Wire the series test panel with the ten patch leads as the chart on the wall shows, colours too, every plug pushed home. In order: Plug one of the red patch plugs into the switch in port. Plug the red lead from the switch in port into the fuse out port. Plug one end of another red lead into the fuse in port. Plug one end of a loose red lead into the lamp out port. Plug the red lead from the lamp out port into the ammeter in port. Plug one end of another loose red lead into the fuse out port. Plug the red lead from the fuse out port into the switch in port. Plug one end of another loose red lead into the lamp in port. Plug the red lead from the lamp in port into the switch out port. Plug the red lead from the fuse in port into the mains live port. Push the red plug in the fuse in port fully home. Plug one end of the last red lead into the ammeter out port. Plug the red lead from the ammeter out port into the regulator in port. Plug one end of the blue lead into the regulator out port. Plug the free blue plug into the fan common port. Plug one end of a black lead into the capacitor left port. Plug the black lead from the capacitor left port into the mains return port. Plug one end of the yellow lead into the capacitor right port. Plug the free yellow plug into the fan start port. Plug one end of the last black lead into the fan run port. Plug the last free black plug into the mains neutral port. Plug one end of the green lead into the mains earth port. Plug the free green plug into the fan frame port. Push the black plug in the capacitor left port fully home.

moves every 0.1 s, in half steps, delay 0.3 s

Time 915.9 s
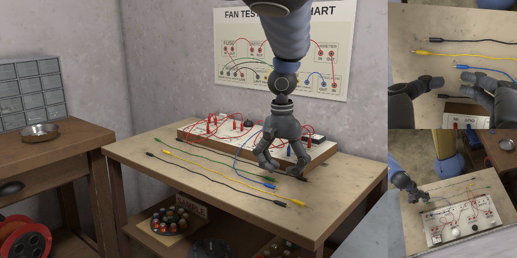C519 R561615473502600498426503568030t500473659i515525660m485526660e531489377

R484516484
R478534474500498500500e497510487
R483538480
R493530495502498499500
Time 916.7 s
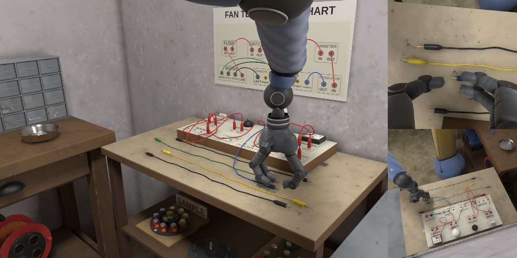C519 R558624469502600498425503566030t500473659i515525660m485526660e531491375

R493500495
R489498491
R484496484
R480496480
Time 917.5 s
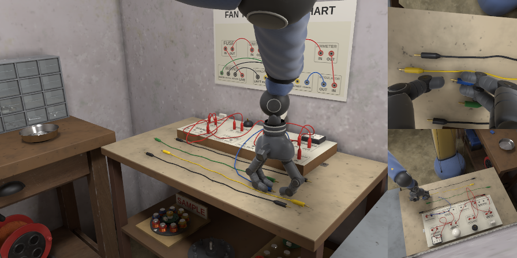C519 R555626465503600498425503567030t500473659i515525660m485526660e530492371

R488456492494516492500
R480458485491532486500
R476464484497546487500
R476470484504556489500e499492480
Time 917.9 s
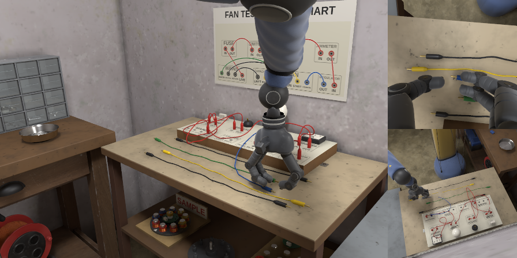C519 R554619464505600496429506570029t500473659i515525660m485525660e531490370

R478476487510560494500e498492473
R485480494517560499500
R489486499520562502500
R491490508519562505500
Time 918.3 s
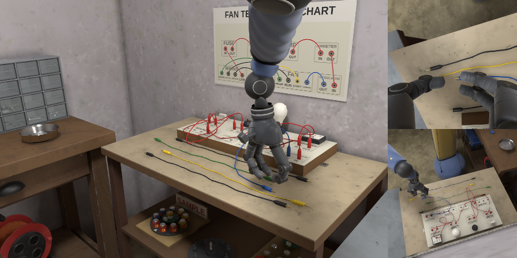C519 R550613461512599495463509593028t500474659i515524660m485525660e530487365

R495494512516562507500
R496498517514562507500
R498502523508562504500
R500506528503560503500e502516537
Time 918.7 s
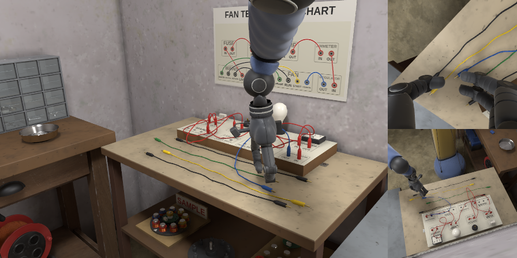C519 R548611463509600504511495599028t500474659i515524660m485525660e529488358

R501510526497550500500
R501508523495538497500
R500506518492528496500
R499506514493518495500
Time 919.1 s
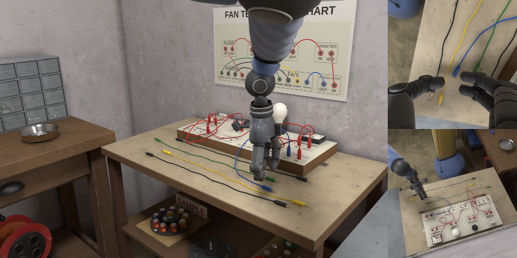C519 R549613468508600503553493585028t500474659i515524660m485525660e529492364

R498504507495510497500
R497502503
R498498501499502498500
R497498500
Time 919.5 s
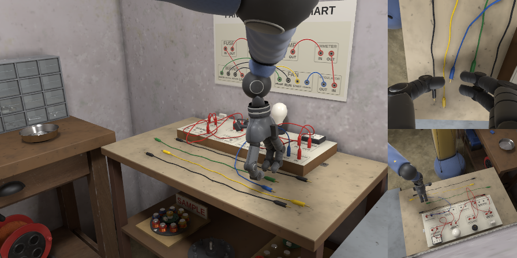C519 R549615471510599496566496575028t500474659i515524660m485525660e529495372

hold
hold
hold
R498506501503508497500t500505500i500495500m500495500
R498516501508516494500
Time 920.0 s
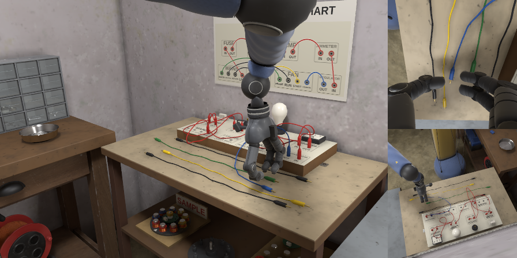C519 R550616471511599496566496575028t500474659i515524660m485525660e529495373

R498520501508516491500i500495500m500495500
R497520500506516492500t500503500i500495500m500495500
R497520500505510496500t500503500
R497522500t500503500
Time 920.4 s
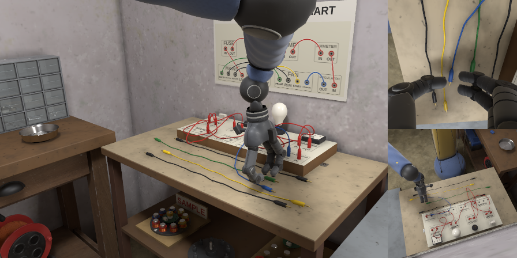C519 R550619472515599498573490568019t500478659i515520660m485520660e529497371

R499520498t500500499i500498499m500498499
R497516500t500504498i500495498m500495498
R497510500t500501499i500499499m500498499
R497508500t500504499i500497499m500497499
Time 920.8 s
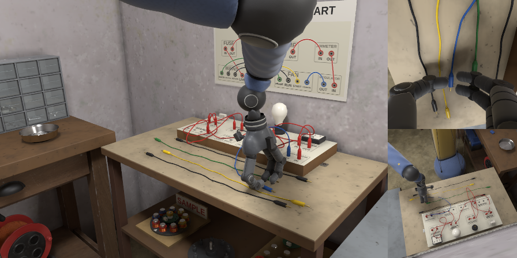C519 R550625472516599499576488564013t500481659i515516660m485517660e528500371

Rt500499501i500503501m500502501
hold
R497498500t500502502i500497501m500497501
Rt500504501
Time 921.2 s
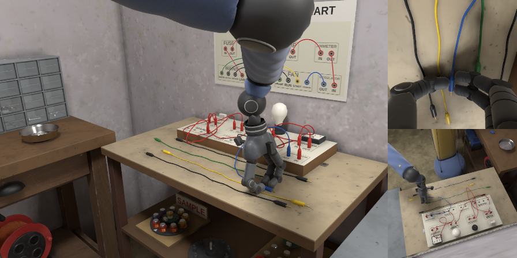C519 R550627472516599499575488565008t500483657i515514659m485514659e528501371

Rt500504501m500495500
Rt500505500i500495500m500495500
R498500501t500500499i500499500m500499500
Rt500503498i500497498m500497498
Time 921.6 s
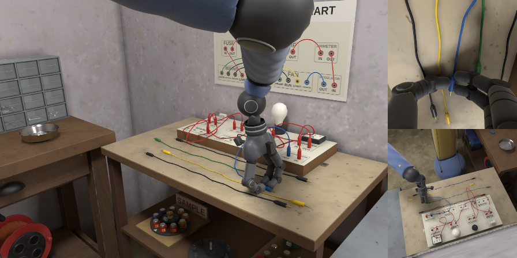C519 R550627472516599500575488565004t500485659i515512660m485512660e528501371

Rt500504498i500496498m500496498
R497500500t500505498m500496498
Rm500496498
Rt500506498i500496498m500495498
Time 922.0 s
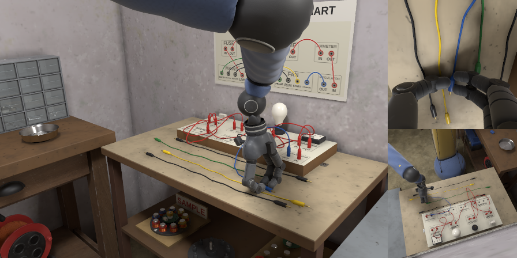C519 R550627472516599499575488565004t500485658i515511660m485511660e528501372

Rt500506497
R497498500
R497492500t500507496i500495497m500494497
R497486500
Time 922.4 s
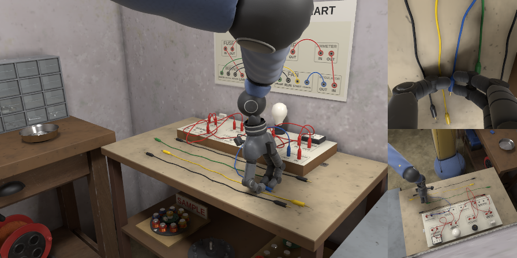C519 R550627472516599500575488565003t500486659i515511660m485511660e528501372

R497474500
R497462500501500502500t500508495i500494497m500493496
R501450504506500513500e506476492
R503444510510498528500
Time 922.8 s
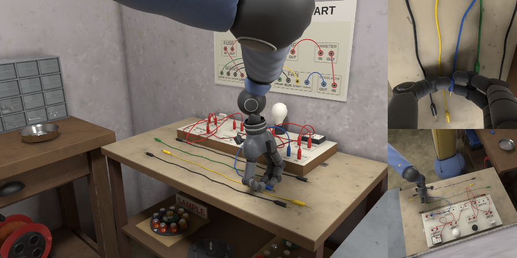C519 R550624472516599500575488565003t500486659i515511660m485511660e528500371

R504452515518496543500t500510495i500493497m500492496
R505464519522498552500
R505472522529500554500t500511494i500492496m500491495
R501480526535502554500
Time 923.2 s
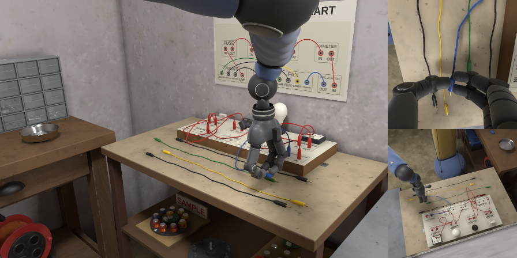C519 R550614474497600507576498565003t500486659i515510660m485511660e529495367

R498486528538506552500t500512493i500491495m500489494
R494488531541512549500
R490494535544520544500
R488496536545528538500t500513492i500490494m500488494e477554470
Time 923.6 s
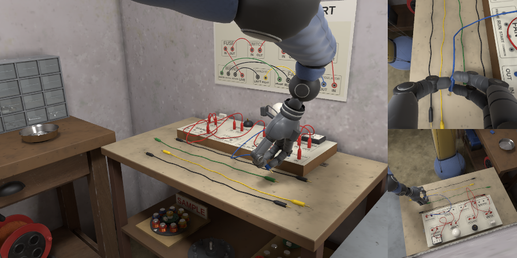C519 R550610479463589527575511565002t500486659i515510660m485512661e528497367

R489496533540532529500e472548448
R489494533535536520500e469544432
R489494533530538514500t500514491i500489494m500487493e467538426
R491492533526540509500e465536427
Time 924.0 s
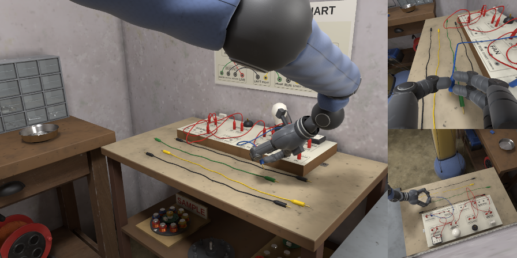C519 R548608489447559562582516555002t500486659i515510660m485512661e523508360

R493490532522542505500t500515490i500488493m500486492e466532432
R496488529520542502500e463538440
R500486528520544499500t500516490i500487493m500485492e458544447
R503486531520550496500e454552455
